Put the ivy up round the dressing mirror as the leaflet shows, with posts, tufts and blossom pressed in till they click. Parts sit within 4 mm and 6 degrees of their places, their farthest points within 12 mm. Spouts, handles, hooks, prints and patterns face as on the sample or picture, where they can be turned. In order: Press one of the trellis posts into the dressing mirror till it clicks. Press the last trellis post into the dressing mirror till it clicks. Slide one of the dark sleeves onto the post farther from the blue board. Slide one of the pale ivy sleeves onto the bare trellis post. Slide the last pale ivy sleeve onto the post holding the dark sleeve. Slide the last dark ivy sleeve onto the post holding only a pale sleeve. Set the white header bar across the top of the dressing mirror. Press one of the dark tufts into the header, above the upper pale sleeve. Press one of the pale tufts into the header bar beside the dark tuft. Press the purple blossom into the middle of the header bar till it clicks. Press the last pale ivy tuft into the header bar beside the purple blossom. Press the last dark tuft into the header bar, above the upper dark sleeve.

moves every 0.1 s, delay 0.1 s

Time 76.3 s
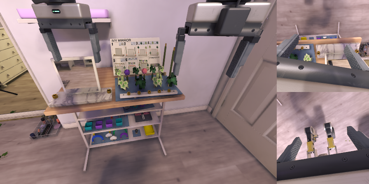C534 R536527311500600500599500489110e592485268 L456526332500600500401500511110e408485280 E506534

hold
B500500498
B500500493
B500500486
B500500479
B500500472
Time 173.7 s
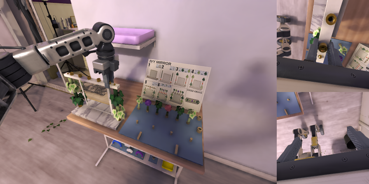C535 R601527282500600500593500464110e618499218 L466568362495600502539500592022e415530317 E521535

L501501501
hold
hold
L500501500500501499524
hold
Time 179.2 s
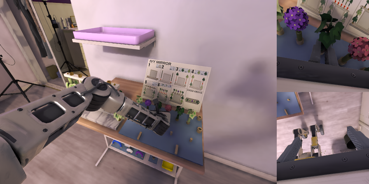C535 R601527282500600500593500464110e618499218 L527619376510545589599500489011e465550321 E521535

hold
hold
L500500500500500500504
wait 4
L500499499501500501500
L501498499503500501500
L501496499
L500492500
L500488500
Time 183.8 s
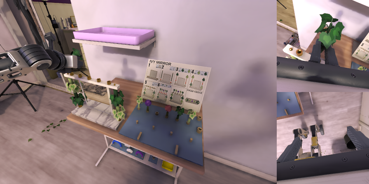C535 R601527282500600500593500464110e618499218 L426551385510543590599500489011e379535277 E521535

L477505504e498509491
L484507502
L492504501
hold
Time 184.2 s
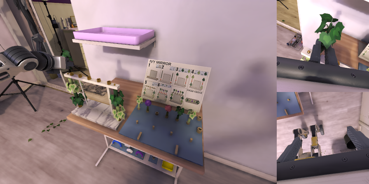C535 R601527282500600500593500464110e618499218 L415553387510543590599500489011e378539273 E521535

hold
hold
L501504500
L502508500
L501508500500501500500
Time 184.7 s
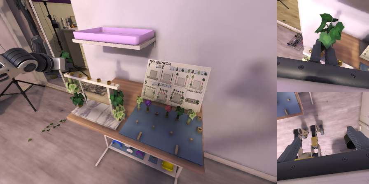C535 R601527282500600500593500464110e618499218 L414554387510543590599501489011e378539273 E521535

L500506500
L500507500
L500507500
L500506500
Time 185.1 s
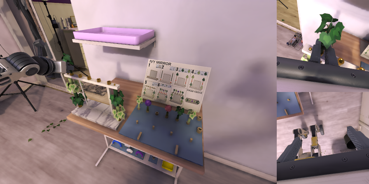C535 R601527282500600500593500464110e618499218 L414557387510543590599501488011e378539273 E521535

L500507500
L498512500498499500500
L497517500496499501500
L495524500493499501500
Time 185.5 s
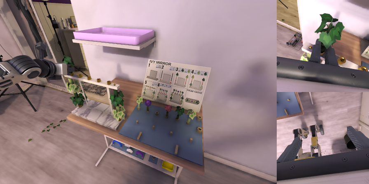C535 R601527282500600500593500464110e618499218 L414559387510543590599501488011e377539273 E521535

L495530500492499501500
L494532500492498501500
L494534500
L494534500491499501500
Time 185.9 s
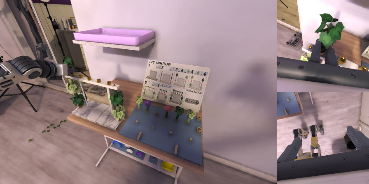C535 R600528282500600500593500464110e618500219 L414560388510543590599500488011e377538275 E521535

L494532500
L496523500494499501500
L498513500497499501500
L499507500499500500500
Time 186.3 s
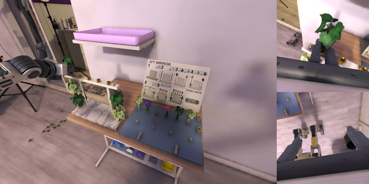C535 R601527282500600500593500464110e618500218 L414559388510543590599500488011e377538274 E521535

L500502500500500500500
L500501500
hold
hold
L500501500500500501517
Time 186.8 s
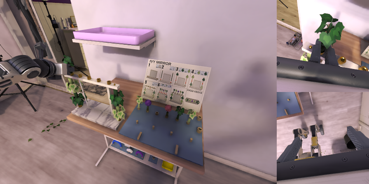C535 R601527282500600500593500464110e618499218 L414559387510543590599500488011e378538273 E521535

hold
L500500501500500500500
hold
L500500500
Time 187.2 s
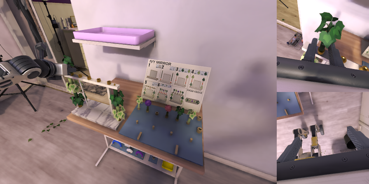C535 R601527282500600500593500464110e618499218 L414560387510543590599501488028e378538273 E521535

hold
hold
L499498490
L498496479
L499494474
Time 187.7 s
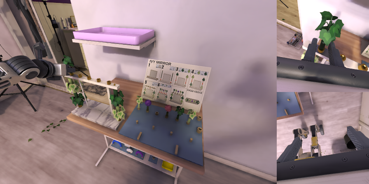C535 R601527282500600500593500464110e618499218 L414559384510543590599501488028e377539271 E521535

L503495474
L513496474500501500500
L524496473
L535497475500501500500e501504499
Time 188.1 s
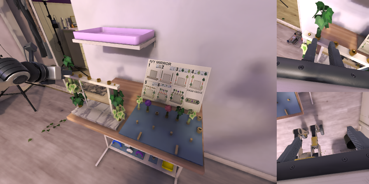C535 R601527282500600500593500464110e618499218 L418557373511543590599501488028e376544262 E521535

L544498477499501500500e501499509
L549499481499502500500e503491520
L552500485e505485530
L553500488
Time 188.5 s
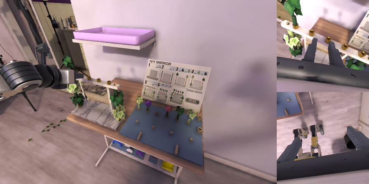C535 R601527282500600500593500464110e618499218 L437556363512544589599501486028e376543265 E521535

L554501490500501500500
L554502491
L554502491499502499500
L554503491
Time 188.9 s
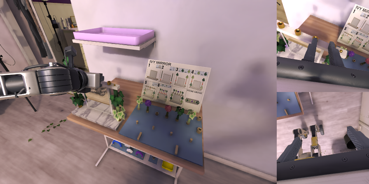C535 R601528282500600500593500464110e619499218 L460557359513544589599501485028e383530285 E521535

L554505491500501500500
L554508491500502500500
L554509491
L553511490e560488536
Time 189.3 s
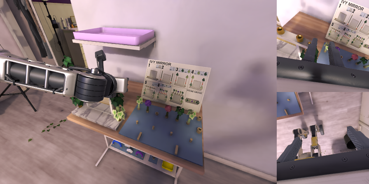C535 R601528282500600500593500464110e618499218 L483559355515544588598501482028e402518307 E521535

L552514490499502500500e561492528
L551516490
L550518490
L550522490500502500500
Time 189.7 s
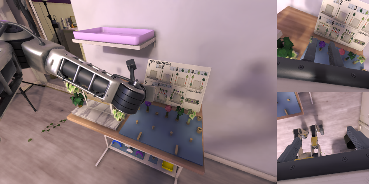C535 R601527282500600500593500464110e618499218 L506565351517545588598501481028e428515320 E521535

L549524491
L546527492500502500500
L544530492
L542534493
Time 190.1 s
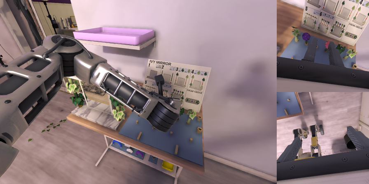C535 R601527282500600500593500464110e618499218 L527576347518545588598501479028e452522324 E521535

L541536494500502499500e543524493
L539538496
L537539497499502500500
L536540497
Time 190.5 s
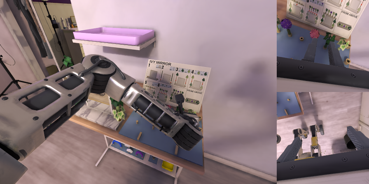C535 R601527282500600500593500464110e618499218 L544592345520545587597500478028e472533321 E521535

L535540498500502500500
L532538500500502500500
L528534503500502500500
L523527506
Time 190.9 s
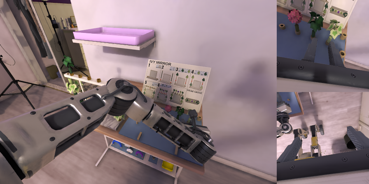C535 R601527282500600500593500464110e618499218 L559609344521545587597500476028e485547313 E521535

L517519508
L508510506
L502504503
hold
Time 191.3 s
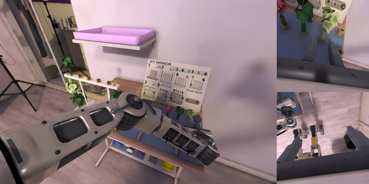C535 R601527282500600500593500464110e618499218 L565616346522545587597500475028e492554307 E521535

hold
L502503509
L504505518500501500500
L506507521e499511496
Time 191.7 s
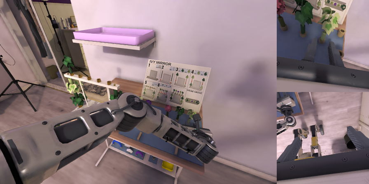C535 R601527282500600500593500464110e618499218 L566617349522545586597500475028e492555307 E521535

L505506520499501500500e499515496
L504505517
L503504514
L503503507
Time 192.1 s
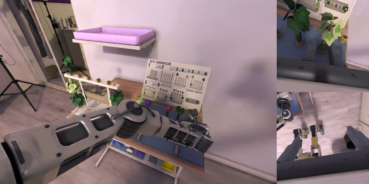C535 R601527282500600500593500464110e618499218 L568619357523546586597500474028e492559305 E521535

hold
hold
hold
L499499500500500500480
hold
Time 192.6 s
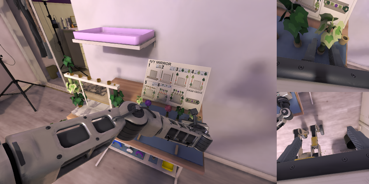C535 R601527282500600500593500464110e618499218 L568620358523546586596500474028e493560304 E521535

L500500500
hold
hold
L500500500500500500496
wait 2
L500499500502499500500
L500498500503499499500
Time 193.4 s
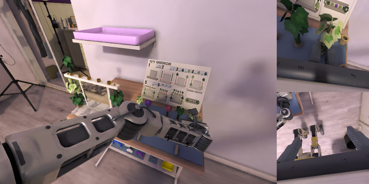C535 R601527282500600500593500464110e618499218 L568620358523546586597500474011e493559304 E521535

L500495500
L500492500
L500489500
L500488500
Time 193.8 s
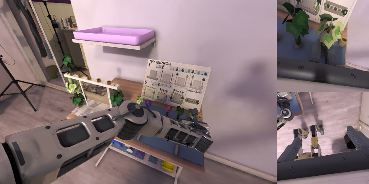C535 R601527282500600500593500464110e618499218 L568617358523543587597500475011e493559304 E521535

L500492500
hold
L500500500
hold
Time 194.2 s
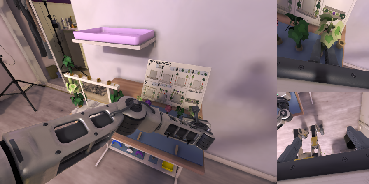C535 R601527282500600500593500464110e618499218 L568614358523543587597500475011e492557306 E521535

L500499499
L498497493
L494493486
L487487481
L480481481
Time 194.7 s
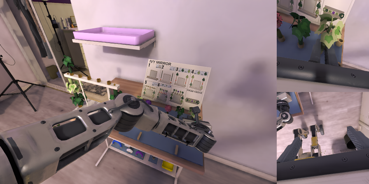C535 R601527282500600500593500464110e618499218 L566612354523543587597500474011e490556308 E521535

L470475484
L462471489e469475523
L456469496
L454468501
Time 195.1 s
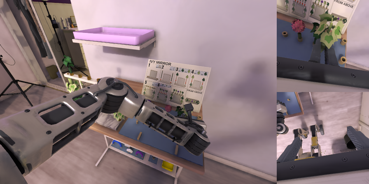C535 R601527282500600500593500464110e618499218 L553601347524543587597499474011e479548316 E521535

L454469506
L454469510
L454470512
L454471514
